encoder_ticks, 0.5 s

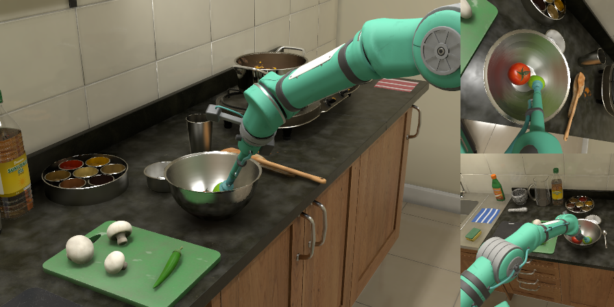R joints -26 -4 83 41 -21 29 128, 716 283 876, 56 16 -81, 82 -20 53, 0. Torso joints 534. Camera -418 535 1448, 90 -21 -39, -23 -97 -2
1754,2003,2997,2511,1805,2379,3507,0,534

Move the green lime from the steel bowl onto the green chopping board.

1759,1997,2983,2516,1813,2394,3488,0,534
